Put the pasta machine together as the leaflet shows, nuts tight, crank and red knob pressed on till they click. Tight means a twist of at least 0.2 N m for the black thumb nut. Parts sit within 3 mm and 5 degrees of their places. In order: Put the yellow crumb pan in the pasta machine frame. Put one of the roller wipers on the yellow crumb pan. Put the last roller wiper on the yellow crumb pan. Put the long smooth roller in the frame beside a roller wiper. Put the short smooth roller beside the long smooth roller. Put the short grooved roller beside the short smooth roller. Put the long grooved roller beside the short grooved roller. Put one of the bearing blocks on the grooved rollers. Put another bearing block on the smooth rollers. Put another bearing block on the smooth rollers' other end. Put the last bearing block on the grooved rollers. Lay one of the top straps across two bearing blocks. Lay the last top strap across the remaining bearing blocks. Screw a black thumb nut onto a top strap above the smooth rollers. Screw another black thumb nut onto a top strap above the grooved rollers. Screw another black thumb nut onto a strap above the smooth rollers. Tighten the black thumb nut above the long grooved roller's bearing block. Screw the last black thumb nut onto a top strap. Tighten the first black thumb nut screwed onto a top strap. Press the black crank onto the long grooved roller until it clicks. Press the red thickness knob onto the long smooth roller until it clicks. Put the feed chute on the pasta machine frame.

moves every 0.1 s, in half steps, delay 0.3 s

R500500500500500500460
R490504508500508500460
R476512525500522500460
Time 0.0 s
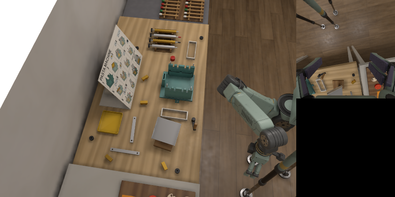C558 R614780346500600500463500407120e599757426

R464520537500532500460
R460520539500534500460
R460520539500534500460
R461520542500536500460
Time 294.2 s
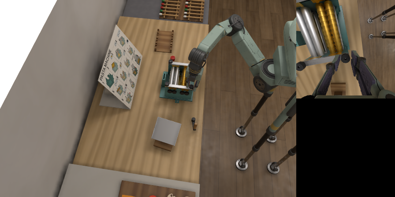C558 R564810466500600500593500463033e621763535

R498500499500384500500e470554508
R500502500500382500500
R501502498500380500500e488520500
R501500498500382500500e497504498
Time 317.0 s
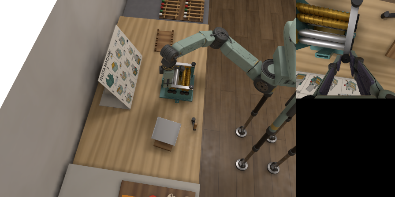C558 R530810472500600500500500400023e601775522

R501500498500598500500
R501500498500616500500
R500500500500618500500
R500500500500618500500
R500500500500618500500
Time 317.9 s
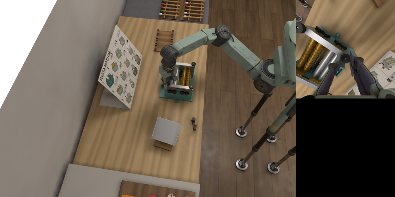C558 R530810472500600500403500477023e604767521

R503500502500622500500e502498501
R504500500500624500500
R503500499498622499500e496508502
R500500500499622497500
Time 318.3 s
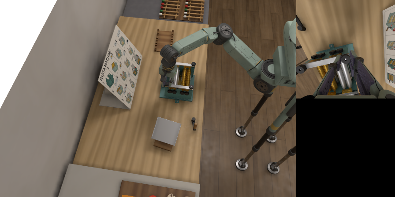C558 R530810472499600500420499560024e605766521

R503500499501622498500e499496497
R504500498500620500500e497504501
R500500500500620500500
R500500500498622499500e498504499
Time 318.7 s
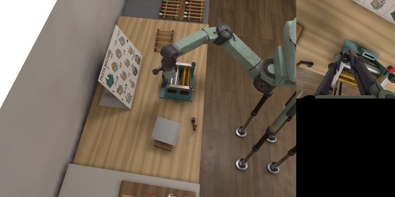C558 R530810472500600500496500600024e604765521

R503500499500622500500e497502501
R501500498500620500500e497504501
R502500501498624499500e499502502
R503500499498622499500
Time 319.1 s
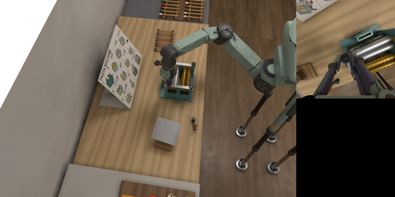C558 R530810472500600500574500567024e604766521

R501500498498622499500
R502500501500614500500
R503498499500574500500
hold
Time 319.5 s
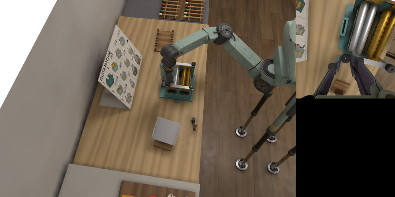C558 R530810472500600500599500485024e605764520

R499498497498506499500
hold
R499498497500502500513
hold
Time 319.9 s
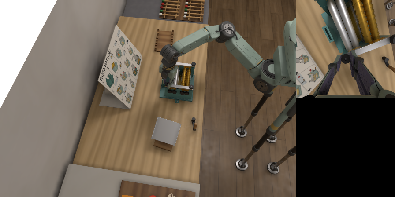C558 R530810472500600500584501445023e606761520

hold
hold
hold
hold
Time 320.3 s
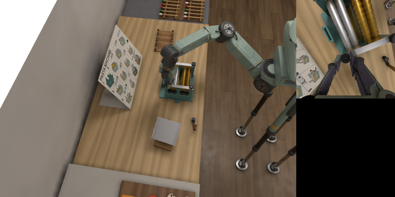C558 R530810472500600500583501444031e606761519

hold
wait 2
R500476500498490499500
R502450501496478500500
R504432498495460501500
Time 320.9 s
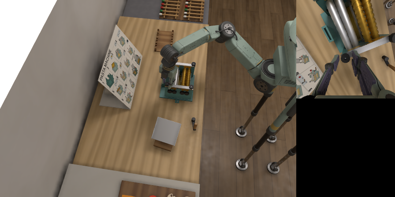C558 R530810472500600500583500444036e606761519

R508430495492442502500
R511440493492434502500
R514450492492434502504
R515460490491434504500e497512505
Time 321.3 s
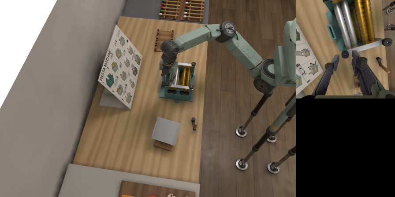C558 R531799472500600497593499464036e607759518

R519468488491434507500
R521478489490434508500
R524484487490434508500
R527492486490432508500
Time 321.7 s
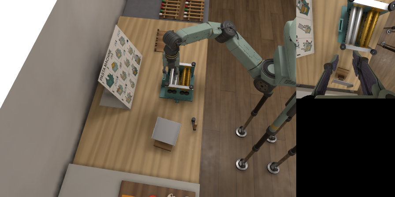C558 R534788470500599490599501514040e607760519

R528500484492434509500
R529506483491436511500
R531510484490434513500
R532514482489434514500
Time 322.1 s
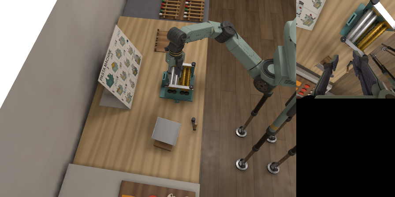C558 R539786467500599483580510559040e607764523

R535518481489434514500
R535522481491436515500e506536525
R536526479491436515500e511528525
R535528477490436517500e511532525
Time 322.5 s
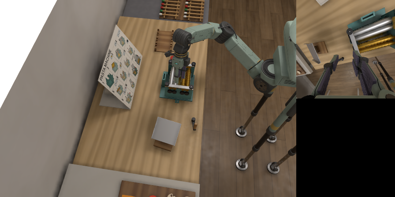C558 R546788463500597476541522588040e608772529

R532530477490436520500e513522522
R532534477490436520500e513528522
R532536475490438520500e501546517
R527540474489438522500
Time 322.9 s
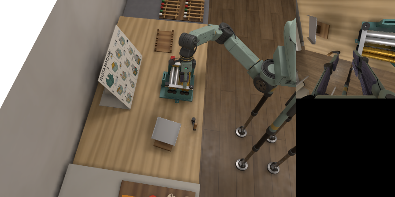C558 R554794458500595469493531595040e611778534

R525542473490438524500
R525544471490440524500
R524548468490438524500
R520552467491440527500
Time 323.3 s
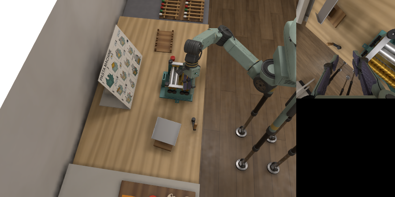C558 R560802453501593463446531578040e610790537

R516558465490438529500
R514560462490440529500
R510566460490442529500
R507564462492450525500
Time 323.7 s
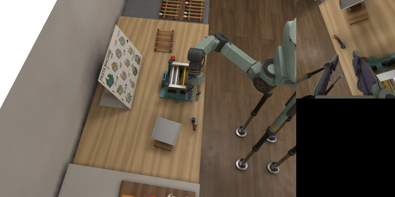C558 R565813446500590457412521543040e608805537

R503554467494462522500
R503534479497478512500
hold
hold
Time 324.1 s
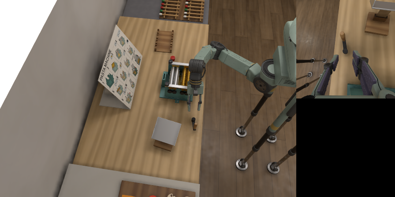C558 R567827438501587451400503503040e607819535

hold
hold
hold
hold
R499500502
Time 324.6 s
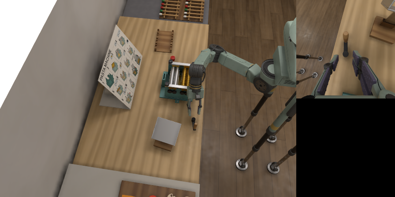C558 R567829436501587450400500497040e607820534

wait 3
R501518491
R501534482
R501538479
R501534479
R500526484
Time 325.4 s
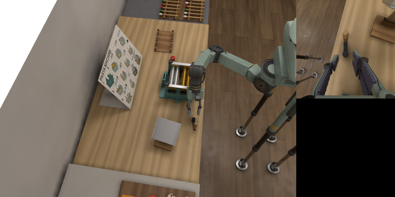C558 R567833434502587450400500497040e607822534

R500518488
R499510495
hold
hold
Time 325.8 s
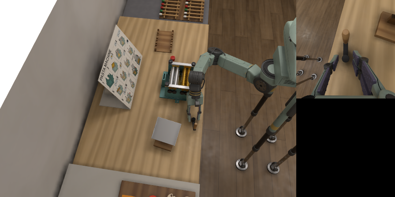C558 R567839431502587450400500497040e606825532

R502500501500500500460
hold
R500500500
hold
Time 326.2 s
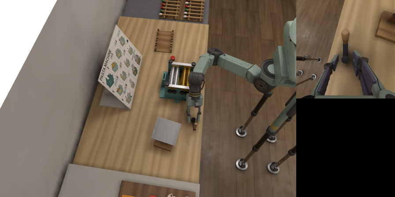C558 R567839431501587450400500497040e606825532

hold
hold
hold
hold
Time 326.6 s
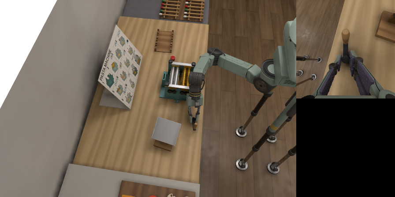C558 R567839431502587450400500497022e606825532

hold
hold
R499472502499506497500
R500444504497514493500e493476500
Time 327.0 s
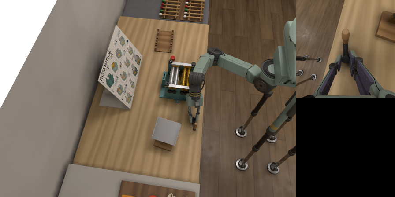C558 R567839431502587450400500497021e606825532

R502420513496524488500e495466504
R502410524494532483500
R500406542493536480500
R501410557493540477500
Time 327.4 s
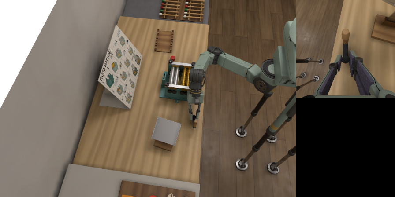C558 R567829432500586449400505507021e605820533

R504418568490544473500
R503428572489546472500
R503436581489548468500
R502446585490550466500
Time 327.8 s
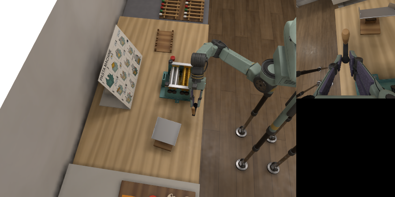C558 R568809443499583444409522536021e610810539

R503456588489552463500
R504466586489552463500
R503476588488552462500
R503486588486550461500
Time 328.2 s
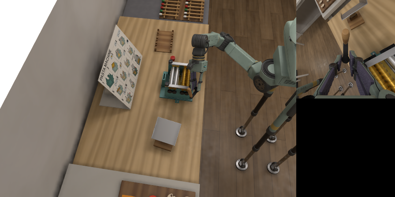C558 R568797461497579438437546562021e622805548

R502492590487550460500
R504496586487546460500
R504498586487546460500
R503502588486548457500
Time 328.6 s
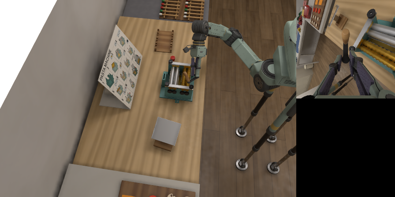C558 R569793481494573432480566573021e636804554

R503504588486546457500
R504506586486544457500
R505510589485544456500
R505516589484544453500
